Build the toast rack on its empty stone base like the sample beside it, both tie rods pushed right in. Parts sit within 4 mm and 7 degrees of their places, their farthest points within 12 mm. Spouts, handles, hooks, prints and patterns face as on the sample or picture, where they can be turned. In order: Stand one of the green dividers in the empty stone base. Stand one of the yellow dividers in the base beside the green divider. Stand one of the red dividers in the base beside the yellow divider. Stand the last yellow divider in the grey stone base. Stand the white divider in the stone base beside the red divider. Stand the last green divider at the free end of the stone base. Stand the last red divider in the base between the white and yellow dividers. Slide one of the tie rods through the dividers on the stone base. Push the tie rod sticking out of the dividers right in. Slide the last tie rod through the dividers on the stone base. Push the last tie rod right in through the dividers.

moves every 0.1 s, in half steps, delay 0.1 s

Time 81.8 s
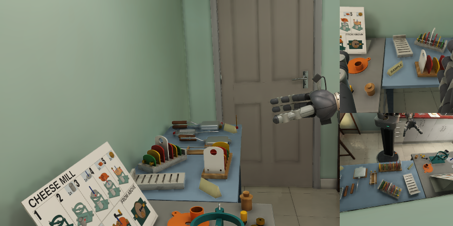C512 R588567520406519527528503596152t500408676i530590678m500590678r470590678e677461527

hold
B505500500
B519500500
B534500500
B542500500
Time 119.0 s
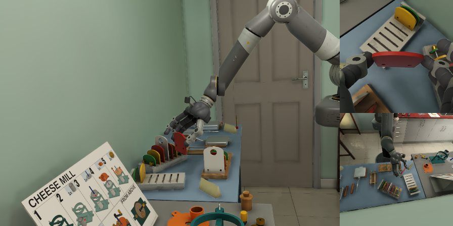C512 R502600579434570472456494590078t500451676i530573678m500552678r470573678e610478575

R435522464504538502500
R433524465504538502500
R434528463504538502500
R432530464504538502500
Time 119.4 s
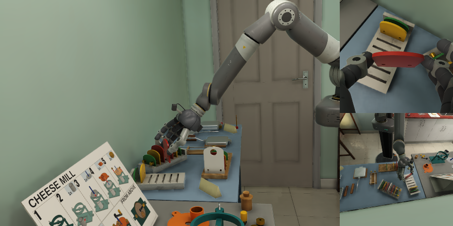C512 R490604572429570490479493598078t500451676i530573678m500552678r470573678e607484565

R435530464504536502500
R442532467504532502500
R452532472504528502500
R466530482504520502500
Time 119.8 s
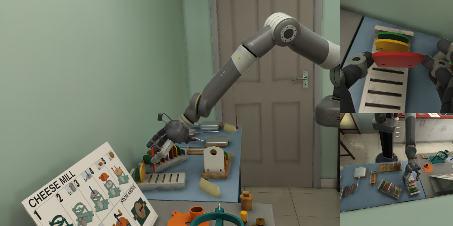C512 R475612565429570511507491599078t500451676i530573678m500552678r470573678e600501548

R479528487501512502500
R491524497
R497520499
R500512500501500502500
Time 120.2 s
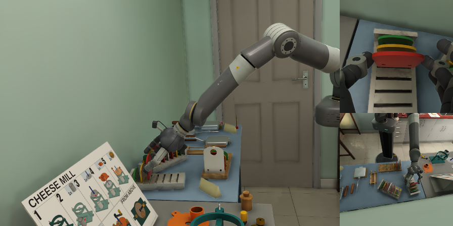C512 R472617563429569516513491599078t500451676i530573678m500552678r470573678e599508545

hold
hold
hold
R500502500
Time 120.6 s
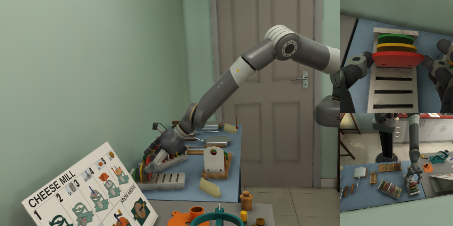C512 R472617563429569516513490599078t500451676i530573678m500552678r470573678e599509543

R500506500
R500510500
R500510500
R499508496
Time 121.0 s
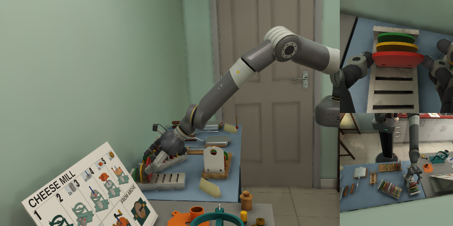C512 R472619563429569516513490599078t500451676i530573678m500552678r470573678e598510543

R499504496
R501506502496500501500
R502508506488498501500
R500510507488498501500
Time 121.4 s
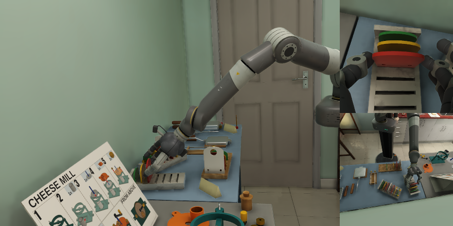C512 R472621563429569513512494599078t500451676i530573678m500552678r470573678e597511544

R500508507491500501500
R502506503
hold
hold
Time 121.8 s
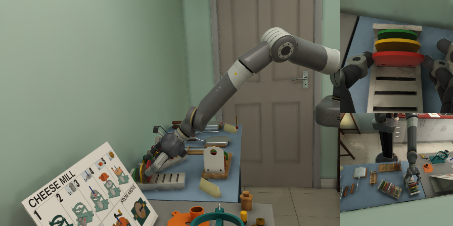C512 R472622563428569510512498599078t500451676i530573678m500552678r470573678e597511546

hold
Rt500490500m500507500
hold
Rt500490500m500507500
Rt500490499m500506500
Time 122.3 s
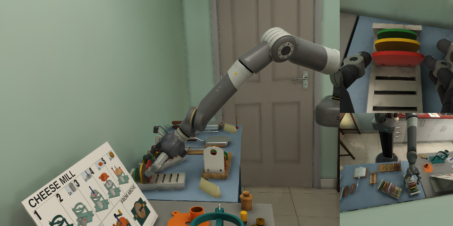C512 R472622564429569510512498599092t500443676i530573678m500558678r470573678e597511546

Rt500495500m500503500
R500500500t500498500m500501500
Rt500501500
Rt500502500
Rt500502500
